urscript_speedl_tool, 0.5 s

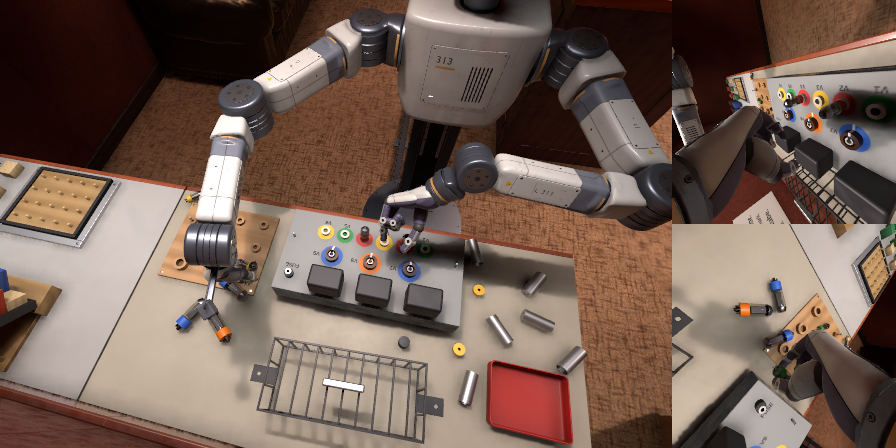R -228 729 263, 46 88 13, -89 45 11, 7, tips 15 32 124, 15 62 126, 7 45 63, -10 42 56, -22 41 51. L 96 680 324, -33 66 -68, 71 -30 -63, 24, tips 15 -20 125, 15 -74 125, 6 -43 74, -10 -40 66, -21 -39 60. Base. Camera 854, -4 88 47, 100 4 0

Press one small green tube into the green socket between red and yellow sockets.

speedl(in_tool([0.026, -0.266, 0.039, 0.80, 0.21, 0.29]), a=5) # right
rq_move(255) # right
set_thumb([0.000, 0.000, 0.000]) # right
set_index([0.000, 0.000, 0.000]) # right
set_middle([0.000, 0.000, 0.000]) # right
set_ring([0.000, 0.000, 0.000]) # right
set_little([0.000, 0.000, 0.000]) # right
speedl(in_tool([-0.077, 0.010, 0.028, -0.22, -0.88, 0.41]), a=5) # left
rq_move(193) # left
set_thumb([0.000, 0.000, 0.000]) # left
set_index([0.000, 0.000, 0.000]) # left
set_middle([0.000, 0.000, 0.000]) # left
set_ring([0.000, 0.000, 0.000]) # left
set_little([0.000, 0.000, 0.000]) # left
set_base([0.000, 0.000, 0.000])
